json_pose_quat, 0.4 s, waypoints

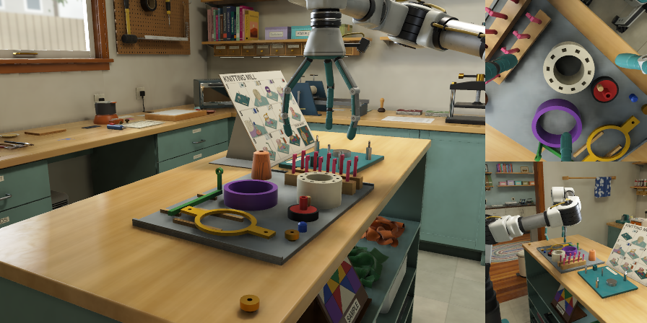R 488 -125 164, -1 0 -100, -4 100 0, 128, tips 0 -70 200, 61 35 200, -61 36 200. Camera 278 780 311, 39 -89 -23, -92 -40 -1
{"arm": {"position": [0.488, -0.125, 0.164], "rotation": [0.003, 0.018, -1.000, 0.001], "gripper": 0.128, "thumb": [0.000, -0.070, 0.200], "index": [0.061, 0.035, 0.200], "middle": [-0.061, 0.036, 0.200]}}

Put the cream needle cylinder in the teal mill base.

{"arm": {"position": [0.488, -0.119, 0.101], "rotation": [0.002, 0.040, -0.999, 0.001], "gripper": 0.097, "thumb": [0.000, -0.062, 0.200], "index": [0.054, 0.031, 0.200], "middle": [-0.054, 0.031, 0.200]}}
